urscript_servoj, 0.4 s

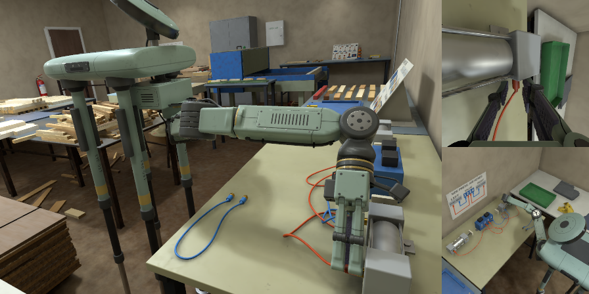R joints 53 108 -104 60 -109 91 9, 829 -418 900, 2 -67 -74, -6 -74 67, 27. Torso joints 563. Base. Camera 838 -841 1255, -45 83 -33, 89 45 -9
servoj([0.9179, 1.8843, -1.8090, 1.0511, -1.9107, 1.5805, 0.1531])
rq_move(197)
set_torso([0.563])
set_base([0.000, 0.000, 0.0000])

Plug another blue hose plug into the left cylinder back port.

servoj([1.0234, 1.9626, -1.7227, 1.2503, -1.8137, 1.6597, 0.0868])
